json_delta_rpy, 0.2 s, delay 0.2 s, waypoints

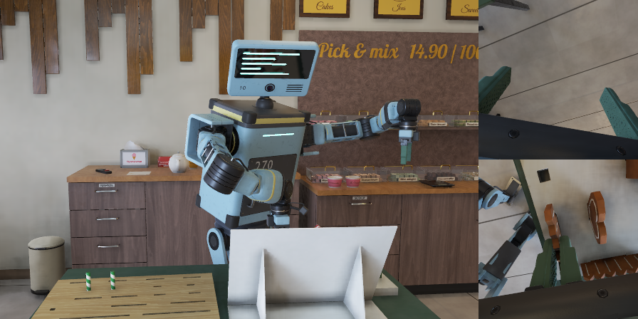R 256 -125 871, 0 0 -100, 81 -58 0, 6. L 415 431 1151, 0 -1 -100, -35 94 0, 110. Base. Camera 1323 -1241 1367, -75 65 -12, 66 76 0

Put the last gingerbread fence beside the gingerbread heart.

{"right": {"position": {"x": 0.1, "y": 0.1, "z": -10.5}, "grip": 0.07}, "left": {"rotation": {"roll": 0.1, "pitch": -0.1, "yaw": -0.7}}, "base": {"forward": -0.5, "left": -0.3, "turn_left": 0.0}}
